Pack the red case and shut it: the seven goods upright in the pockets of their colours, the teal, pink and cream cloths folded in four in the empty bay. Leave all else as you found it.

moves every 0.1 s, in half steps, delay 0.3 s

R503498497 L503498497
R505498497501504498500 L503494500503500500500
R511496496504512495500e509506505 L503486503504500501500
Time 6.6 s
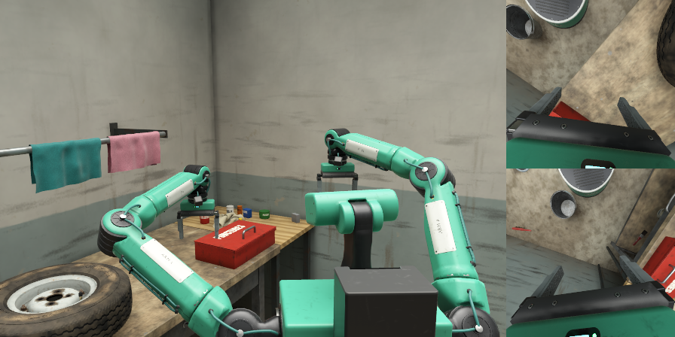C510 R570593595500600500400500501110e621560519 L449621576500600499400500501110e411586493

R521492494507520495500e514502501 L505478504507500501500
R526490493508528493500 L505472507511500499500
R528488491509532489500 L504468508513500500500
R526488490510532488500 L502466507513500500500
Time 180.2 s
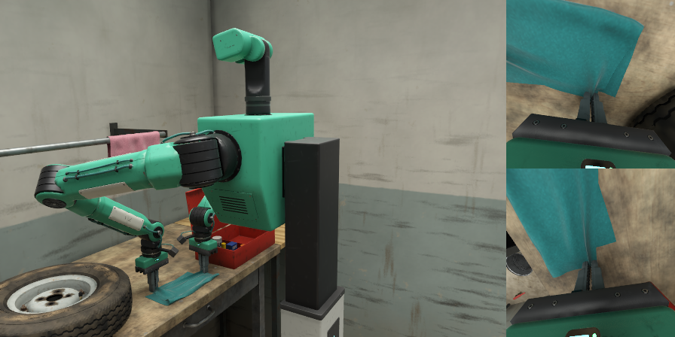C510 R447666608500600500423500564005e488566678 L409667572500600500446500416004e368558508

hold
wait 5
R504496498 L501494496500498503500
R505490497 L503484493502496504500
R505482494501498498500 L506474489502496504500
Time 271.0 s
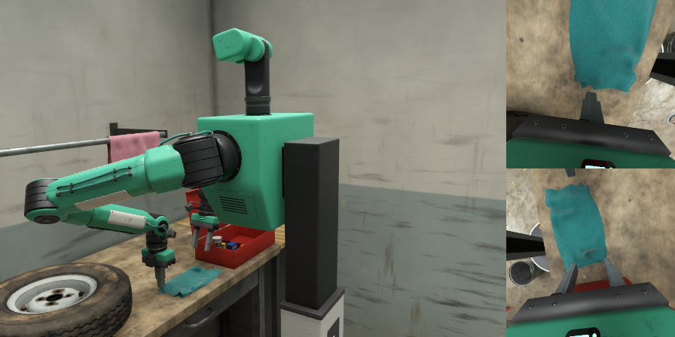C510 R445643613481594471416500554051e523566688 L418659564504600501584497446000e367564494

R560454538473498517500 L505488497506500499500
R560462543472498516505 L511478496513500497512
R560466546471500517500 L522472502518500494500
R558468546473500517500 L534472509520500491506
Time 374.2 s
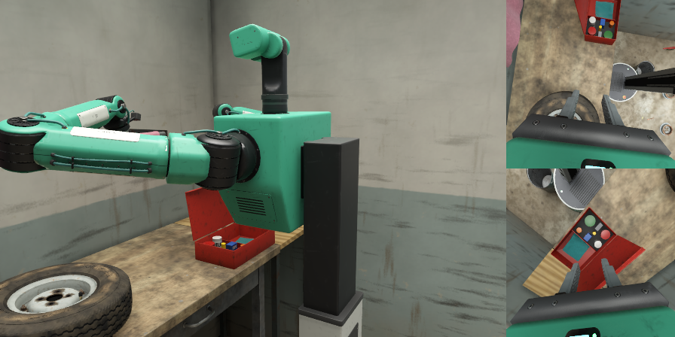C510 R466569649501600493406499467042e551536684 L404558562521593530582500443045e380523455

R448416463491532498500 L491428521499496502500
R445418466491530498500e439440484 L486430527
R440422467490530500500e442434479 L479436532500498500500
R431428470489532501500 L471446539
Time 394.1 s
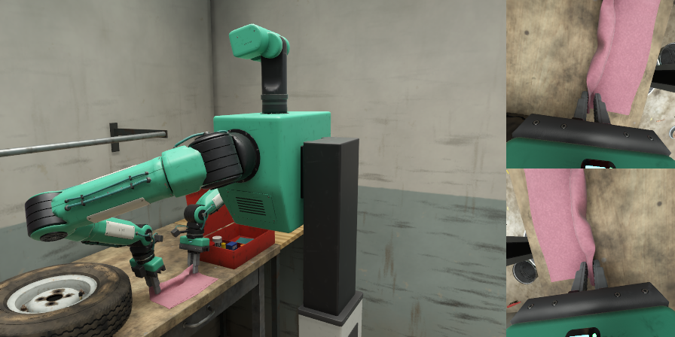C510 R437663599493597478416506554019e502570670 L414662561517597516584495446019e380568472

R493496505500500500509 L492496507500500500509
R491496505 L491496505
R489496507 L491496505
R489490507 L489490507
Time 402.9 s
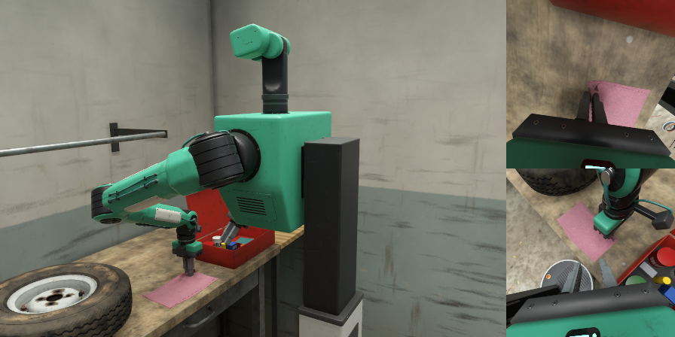C510 R468632596446581476459500591035e555568679 L435667601503600498585496448006e395575525

L500472490511506499500
L500474490513508493497
L503478490514508489500
L504480488514510489500
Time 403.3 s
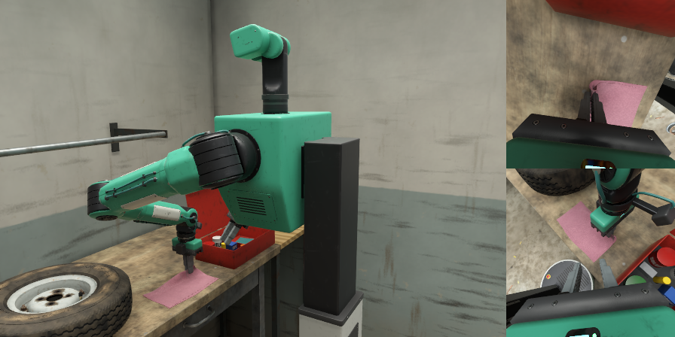C510 R468632596446581476459500591035e555568679 L436663600503600503584499446004e392572523

L503480487514510489500
L502480488514510489500
L503482487514510489500
L504482488514508489500
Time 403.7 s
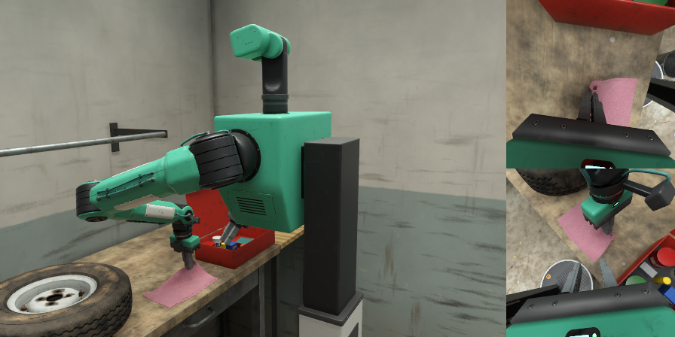C510 R468632596446581476459500591035e555568679 L436658598510599513580500440003e388571515

L503480487514508489500
L503480487514510489500
L504482485513510487500
L504484485513510487500
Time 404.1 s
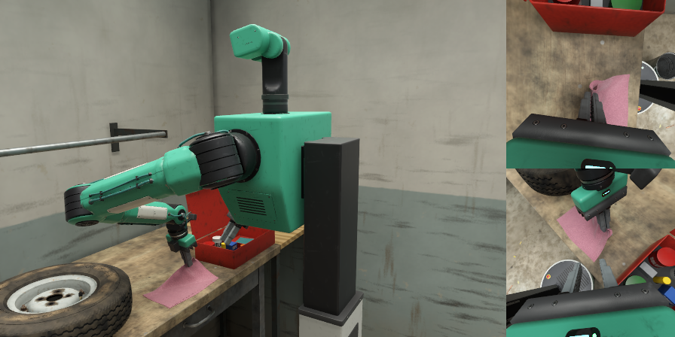C510 R468632596446581476459500591035e555568679 L437654596520596522576500435003e385571505

L504484485513512487500
L503484484511512486500
L503482484510510488500
L504482485513510487500
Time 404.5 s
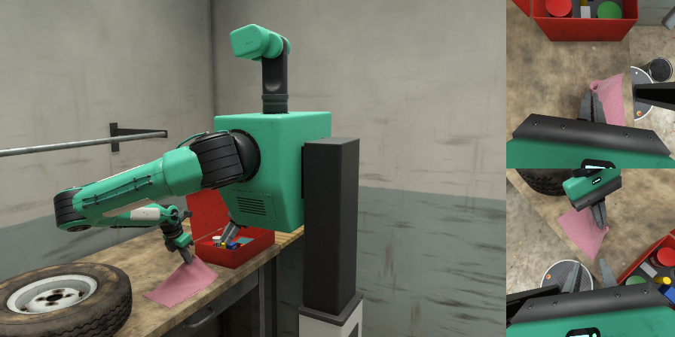C510 R468632596446581476459500591035e555568679 L437650593530591530571500429003e383572497

L505484484513512487500
L505484484511512486500
L503484484510510488500
L502488488508506491500
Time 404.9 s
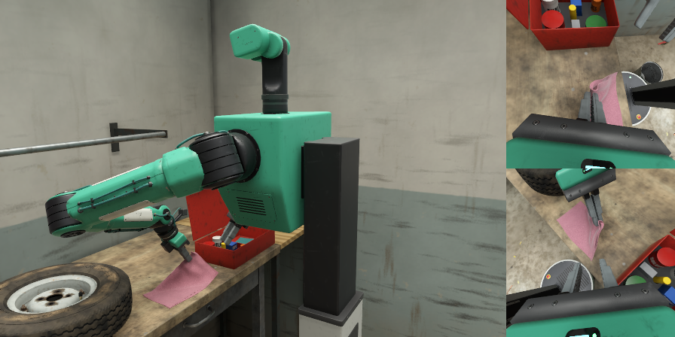C510 R468632596446581476459500591035e555568679 L438647591540585534565499424003e382573489

L503492493504504495500
L503496497501502498500
hold
hold
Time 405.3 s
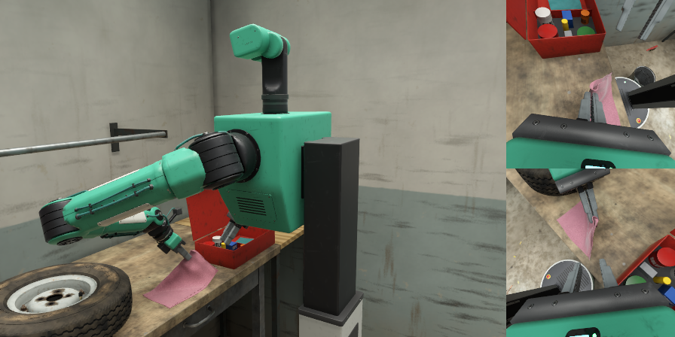C510 R468632595446581476459500591035e555568679 L438644588551577538559500419003e383575482

hold
hold
hold
hold
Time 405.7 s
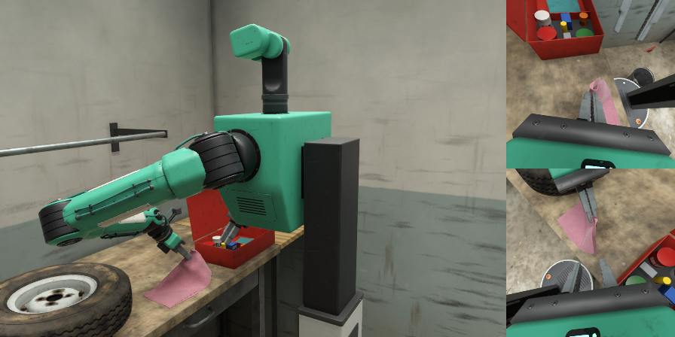C510 R468632596446581476459500591035e555568679 L438643588552577537559500419003e383575482

hold
hold
R491506495496500505500
R482516493493500512500
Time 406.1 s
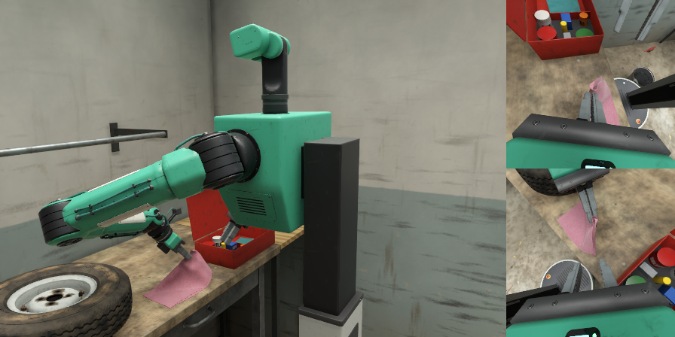C510 R468632596446581476459500591035e555568679 L438643588552577537559500419003e383575482

R473524491489500517500
R469528491486498520497e532548477
R469530491485498521500e551570462
R471528492487500523500e554572456
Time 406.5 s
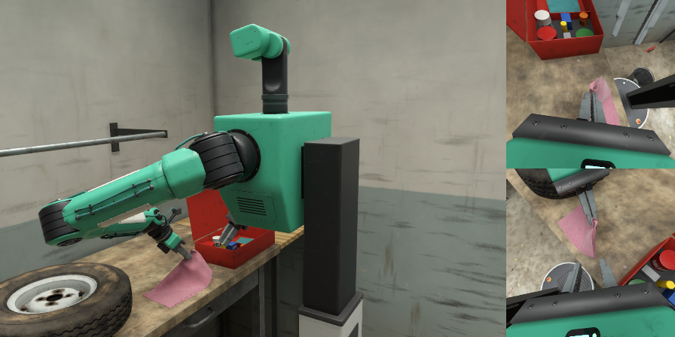C510 R466634595443578474459501591035e556570679 L438643588552577537559500419003e383575482

R471526492489500520500e537562460
R471524492490500515500e519552467
R472522490494500511500e505546471 L500500497
R476518488e496542476
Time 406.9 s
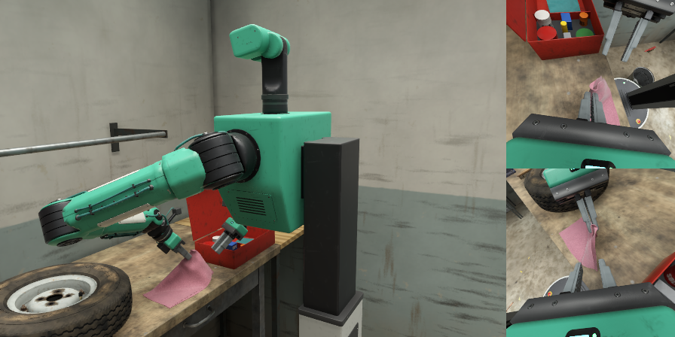C510 R460639594434567466458504591032e564583672 L438643588552577537559500419003e383575482

R480516486e492538478
R480514486500500500500e490536477 L503498497
R480514486e490536474
R480516486e490536474
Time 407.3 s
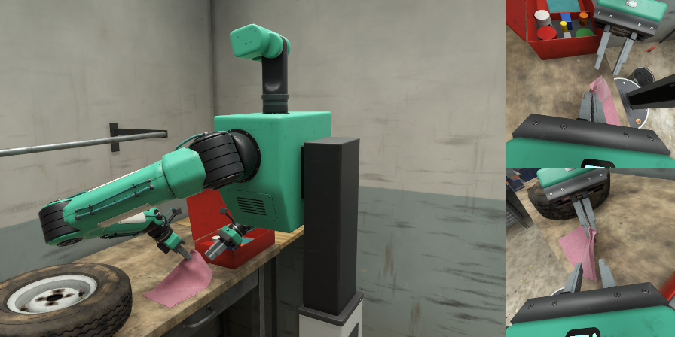C510 R453645592428558462457505590032e566593665 L438643588552577537559500419003e383575482

R483514489e492530478
R489508491e494522482
R495504493e496512489
hold
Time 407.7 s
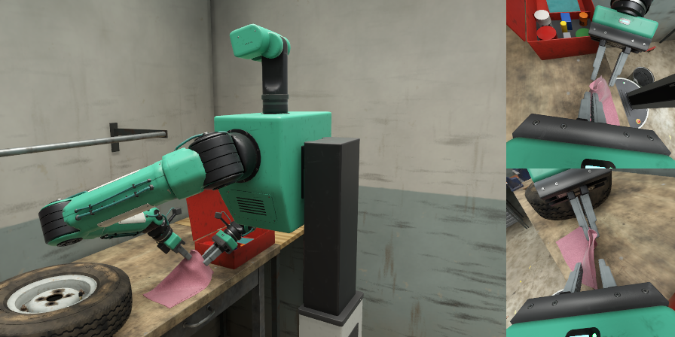C510 R449648589428558462457506590032e565601660 L438643588552577537559500419003e383575482

hold
hold
hold
hold
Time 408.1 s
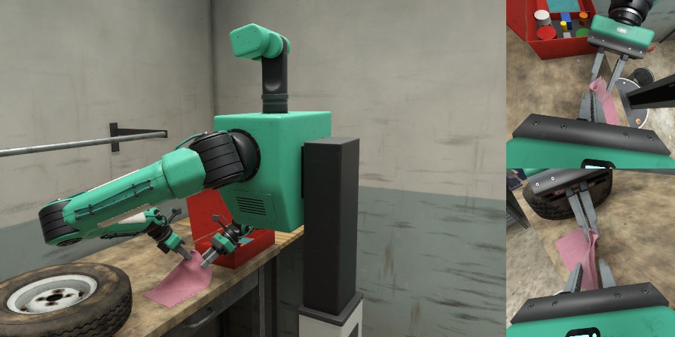C510 R446650588428558462457506590032e565604657 L438643587552577537559500419003e383575482

R501498498500500500493
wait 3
R501498498500500500493
hold
R501498498500500500493
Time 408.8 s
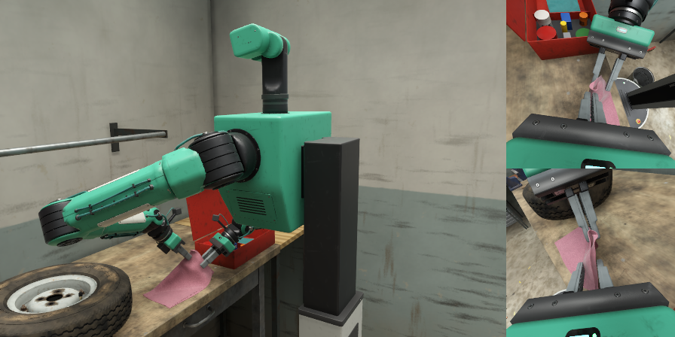C510 R446650588428558462457506590025e565604657 L438643588552577537559500419003e383575482

hold
R501498498500500500497
hold
R501500498502500501504
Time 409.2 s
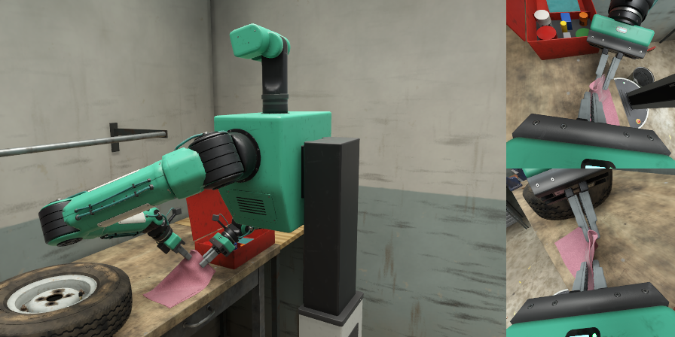C510 R446650588428558462457506590011e565604657 L438643588552577537559500419003e383575482

hold
R500498497500500500500
R500498497500500500497
hold
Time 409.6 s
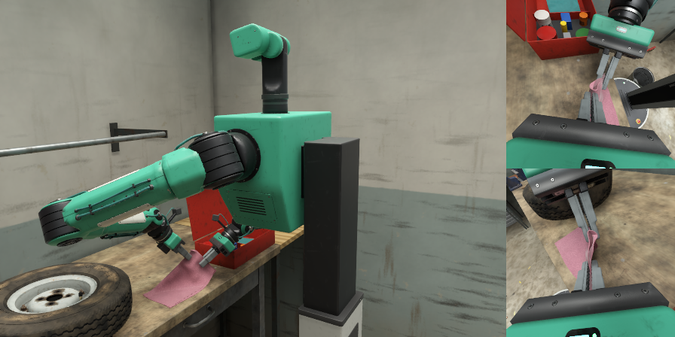C510 R446650588428558462457506590006e565604657 L438643588552577537559500419003e383575482

hold
R501498498500500500497
hold
hold
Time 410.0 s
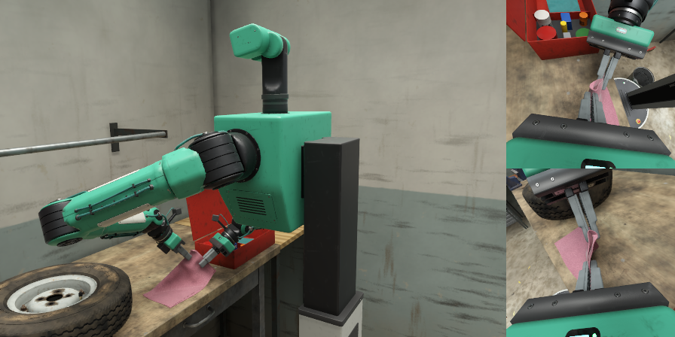C510 R446650588427558462457505590003e565604657 L438643588552577537559500419003e383575482

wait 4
L501498498500500500510
L501498498500500500509
hold
hold
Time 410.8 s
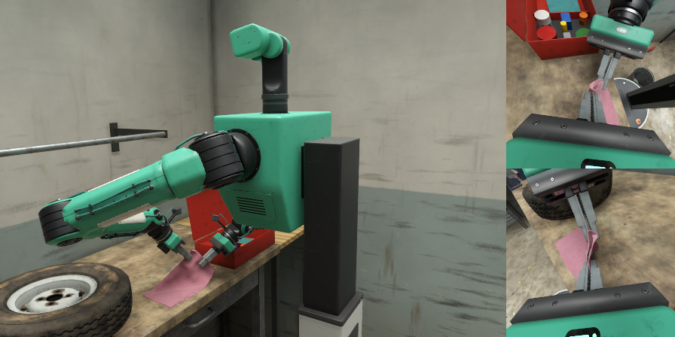C510 R446650588427558462457505590003e565604657 L438643587552577537559500419003e383575482

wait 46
L501498498500500500512
hold
hold
hold
hold
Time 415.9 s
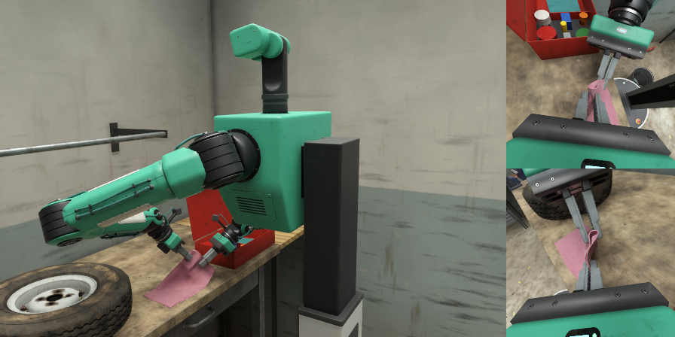C510 R446650588427558462457505590003e565604657 L438643588552577537559500419014e383575482

hold
L500496497
L493486492
L484474485
R503498497 L476462478
L470454471500498500503e488466467
L461448459496492505500
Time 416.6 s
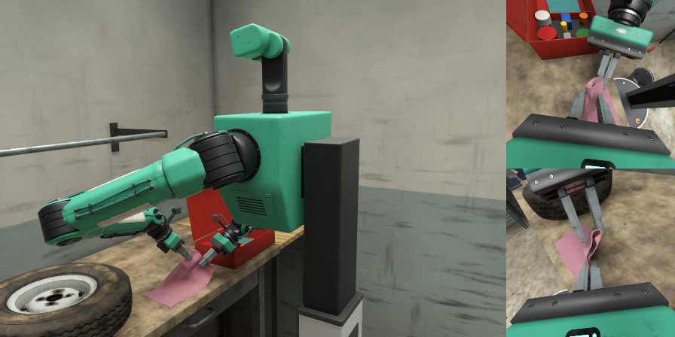C510 R446650588427558462457505590003e565604657 L438642587552577537559500419024e382574481

L461450453494490508500
L478470470496494505500
L495490491
hold
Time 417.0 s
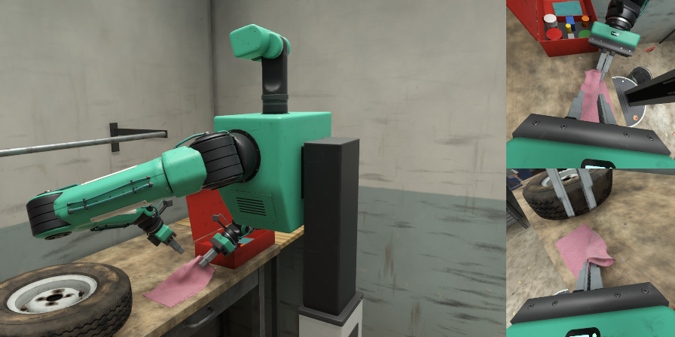C510 R446650588428558462457505590003e565604657 L431633581550578538561500421027e380567473

hold
hold
hold
hold
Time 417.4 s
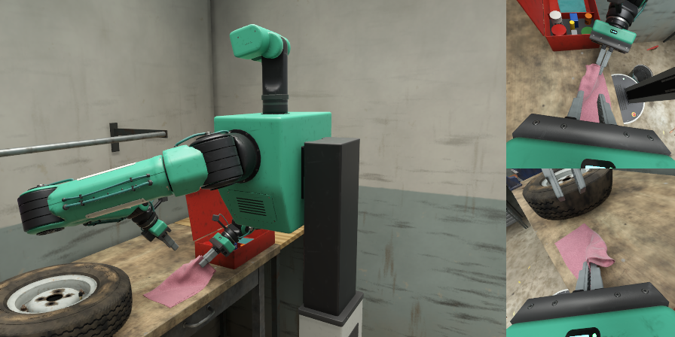C510 R446650588428558462457505590003e565604657 L428629577547580538563500422027e379563469

hold
hold
L503500500
hold
L503498500
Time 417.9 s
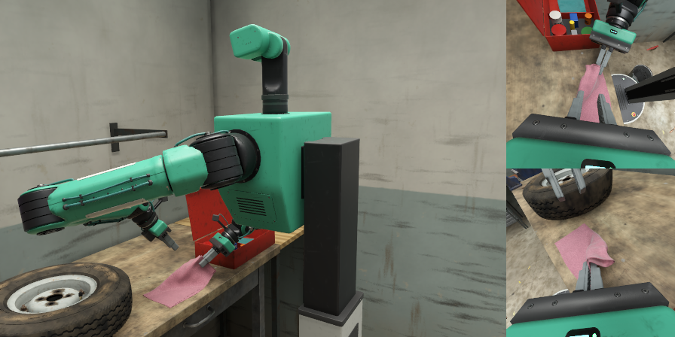C510 R446650588428558462457505590003e565604657 L428629577547580538563500422027e379563469

hold
L501498498500500500504
R501494498500502497500 L486480479496494505500
R498490499501502493500 L464456453492486509504
R498482496503504487500 L449442436490484510500
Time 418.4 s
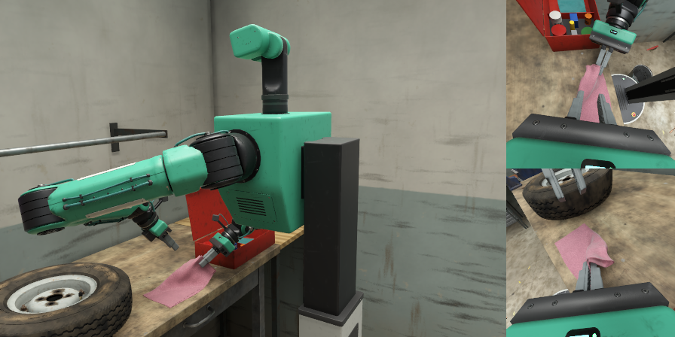C510 R446650588428558462457505590003e565604657 L428629577547580538563500422027e379563469

R497476495507506482500 L447440432488484511503
R495474496505506481500 L450440434488482511500
R497474497505508481500 L450440434488482511500e512448435
R496476499505508481500 L459450446490486510500e511458448
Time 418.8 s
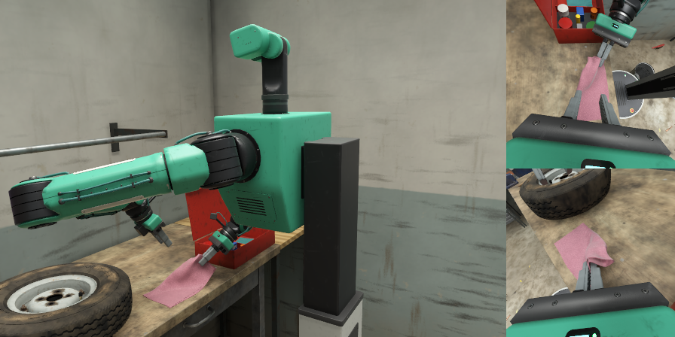C510 R446648588430562464459507591003e563604658 L421622569540584537569499428035e379556460

R497474497505506481500 L472464462494490508500e510474465
R496474499506506479500 L486480479496494505500e505482481
R496474499505508481500 L496492492497498500503e501496496
R497474500505506481500 Le499502502
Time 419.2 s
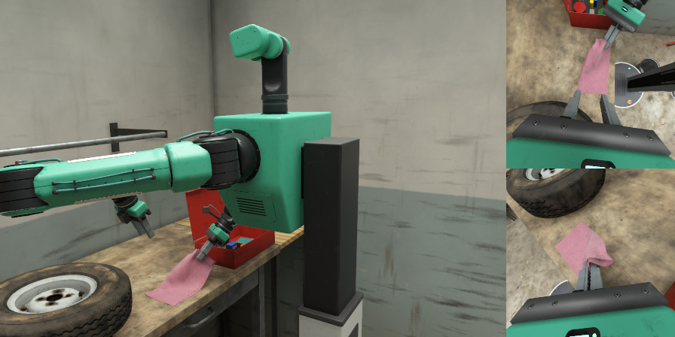C510 R445643587438573470465509593003e555606658 L410609555528590534578500437038e382546446

R498476499507502482500 L502498501500500500500
R498476499508502481500
R500474500509502482500 L503498500
R498474499508502483500
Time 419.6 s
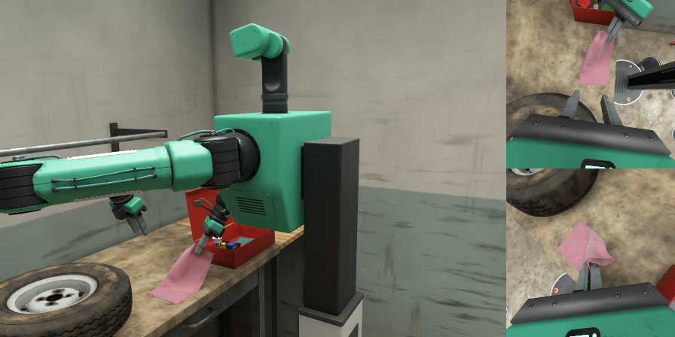C510 R444638587447581476471509595003e544607658 L408607553526591533579500439041e383544443

R498474499507502482500
R499474502508502481500
R499474502509500482500
R499474502508500483500
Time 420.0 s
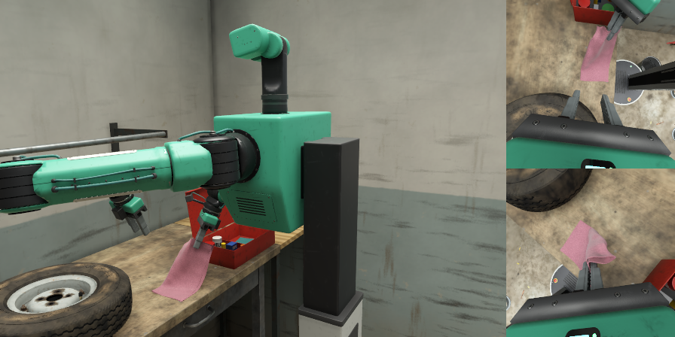C510 R443632587460590482473507596003e532607657 L408607553526591534580500439041e383544443

R499474502508502483500
R500474500508502483500e441472503
R500472500508500483500e439456512
R499472502507502482500e440450513
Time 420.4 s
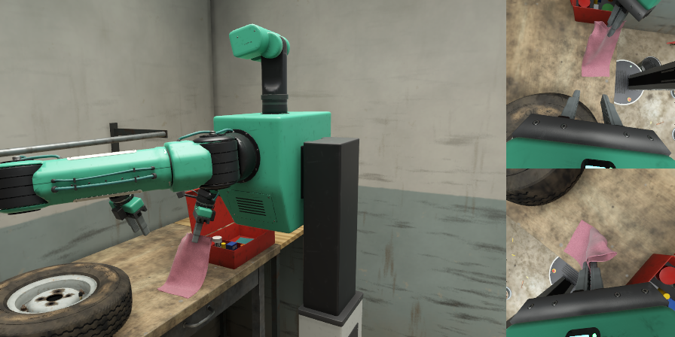C510 R442627587473595488474504597003e520605656 L408607553526591534579500439041e383544443

R500472503508502481500e443448513
R502468504508498483500e446442513
R500460503507494485500e451436517
R501452506504490485500e453432516
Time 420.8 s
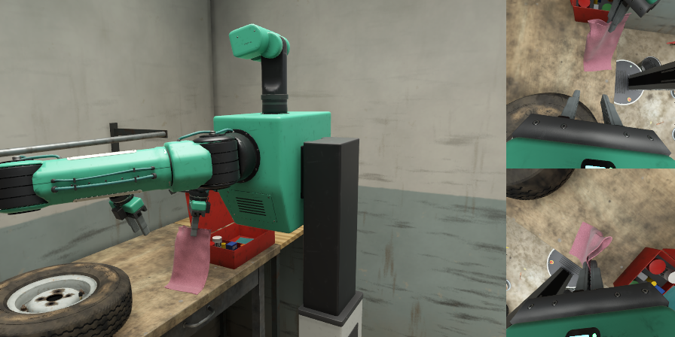C510 R442621588485599494476502597003e507597658 L408607553526591534579500439041e383544443

R501448508503488487500e461428517
R501446511503486487500e466424516
R503446513506486487500e467426512
R506456512504482488500e476426514
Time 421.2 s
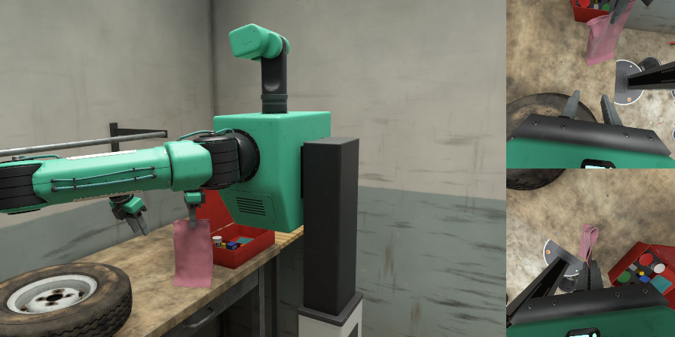C510 R441613589497600500472500596003e496583661 L408607553526591534579500439041e383544443

R506468512502476494500e489432517
R504478511503472497500e494444513
R505486509501468498500e495446509
R507490508500464500500e500446510
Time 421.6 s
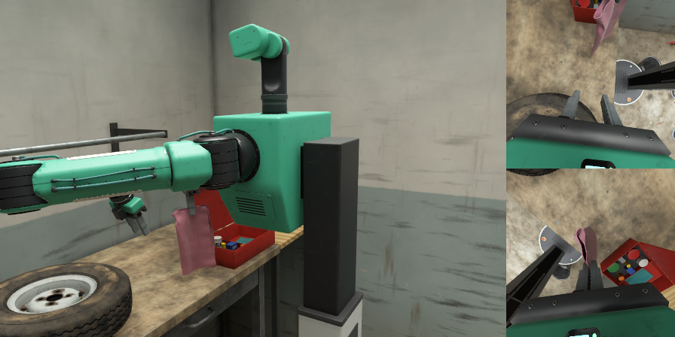C510 R441603591507600503460500592003e489567664 L408607553526591534579500439041e383544443

R507490508500464500500e501448508
R505490509500464500500e504462508
R505490509500464500500e505476507
R505490509501464498500e505488507
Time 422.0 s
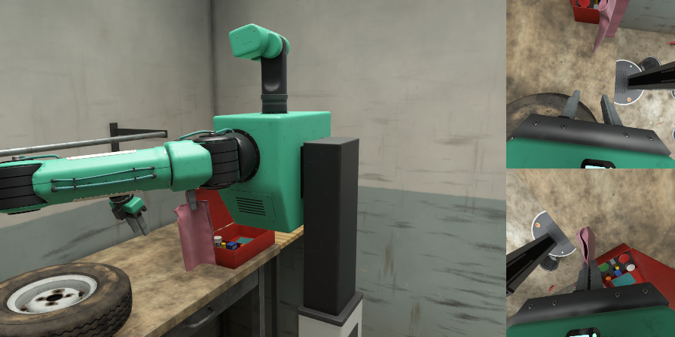C510 R442599593507600506443499582003e489554667 L408607553526591534579500439041e383544443

R505488509501466498500
R505490509501466498500
R507490511500464500500
R508492509500464500500
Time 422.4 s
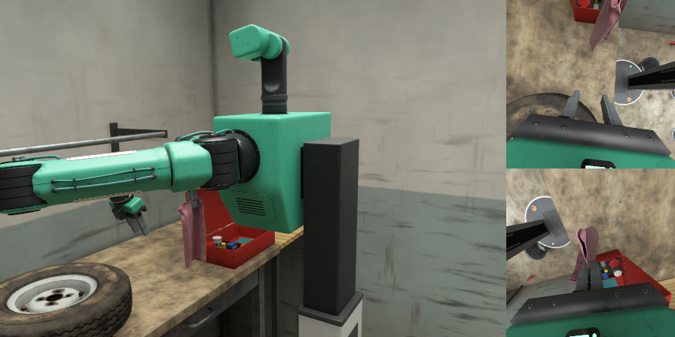C510 R442598595506600508422499563003e489548669 L408607553526591534579500439041e383544443

R507492508501464498500
R505492509501466498500
R505492509500466500500
R507492511500464500500
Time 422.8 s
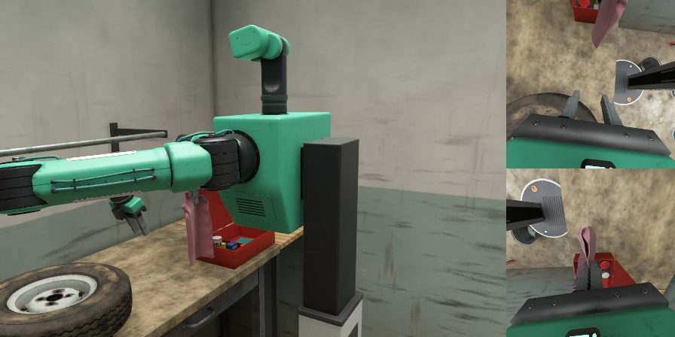C510 R443595597504599510407500537003e491546670 L408607553526591534579500439041e383544443

R507492511500464500500
R507494511500464500500
R507496511500466500500
R507496511500466500500
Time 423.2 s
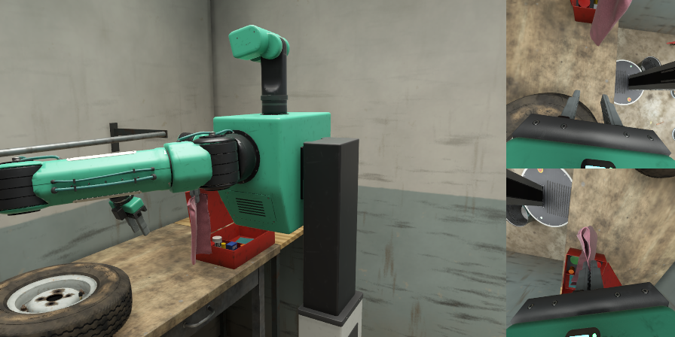C510 R444594599502599512401500511003e493545671 L408607553526591534579500439041e383544443

R507496511500464500500
R507496511500464500500
R507496511500464500500
R507498511500464500500
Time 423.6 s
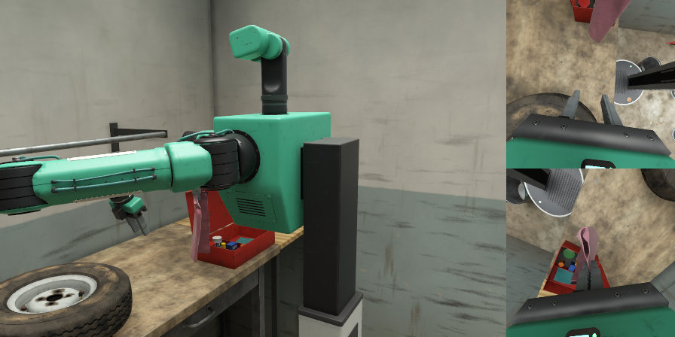C510 R445593601499599512401500488003e497544673 L408607553526591534579500439041e383544443

R505498509500466500500
R507498511500466500500
R507498511502464501500
R508498509500464500500e519494508
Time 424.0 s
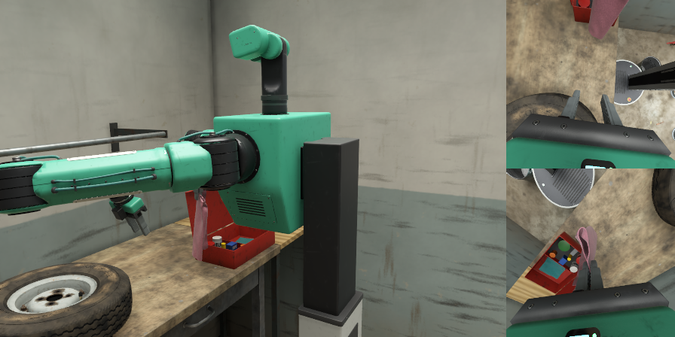C510 R445593604495599511409500458003e500543675 L408607553526591534579500439041e383544443

R508496509500464500500e521492509
R507498511500466500500e522496510
R507498511500466500500
R507496508500470500500
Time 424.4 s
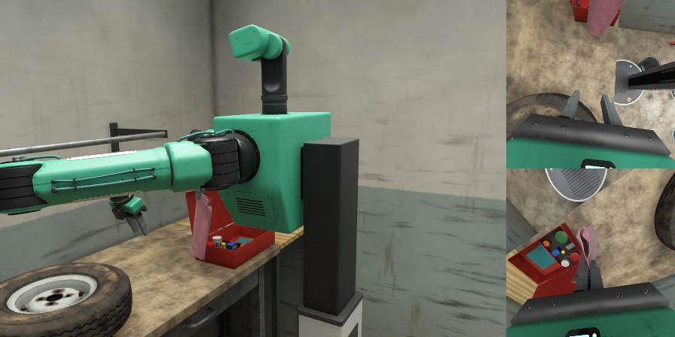C510 R446593606493599510422500438003e505543677 L408607553526591534579500439041e383544443

R506498505500478500500
R503498503500488500500
R503498500
hold
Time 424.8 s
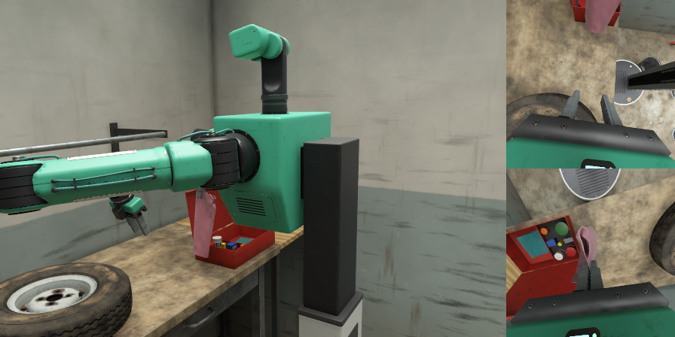C510 R447592608491599507440500420003e509542679 L408607553526591534579500439041e383544443

hold
hold
hold
hold
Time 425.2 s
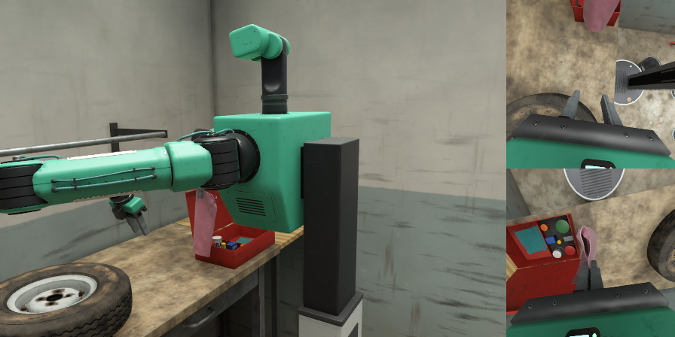C510 R447592609490599507447500416003e510542679 L408607553526591534579500439041e383544443

hold
R504500501
hold
hold
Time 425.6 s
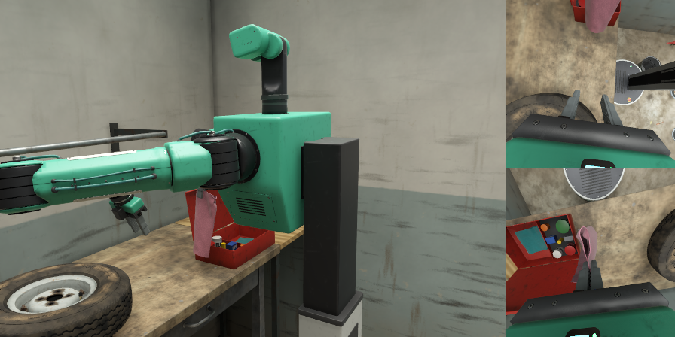C510 R448592609490599507446500416003e510542679 L408607553526591534579500439041e383544443

hold
hold
hold
hold
